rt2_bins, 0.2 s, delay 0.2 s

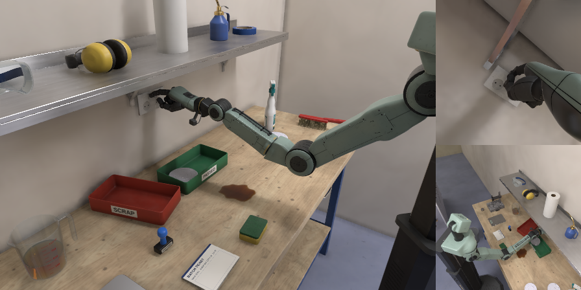R 656 654 270, 54 57 -62, 42 45 79, 0, tips 41 93 113, 36 128 146, 7 48 77, -13 45 71. Camera -588 652 742, 87 -15 -46, -17 -98 0

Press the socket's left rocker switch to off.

0 128 129 128 128 128 128 255 128 128 128 128 128 128 128 128 128 128 128 128
